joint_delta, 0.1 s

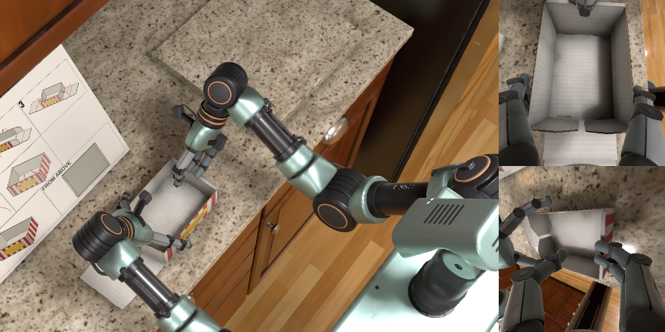R joints 35 -8 83 24 -113 103, 573 -70 1005, 0 49 -87, 4 -87 -48, 39, tips 0 -30 145, 12 27 146, -12 26 146. L joints 29 -9 80 30 -102 15, 567 37 958, 2 -60 -80, -100 -4 0, 126, tips 0 83 141, 12 -81 143, -12 -81 142. Torso joints 788. Base. Camera 86 456 2425, 25 -39 -89, -77 -63 6

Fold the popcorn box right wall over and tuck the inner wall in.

R500500488497507497502t500500500i500502501m500502501 L501501496501503498500t500499501i500500500m500499500 B500500500
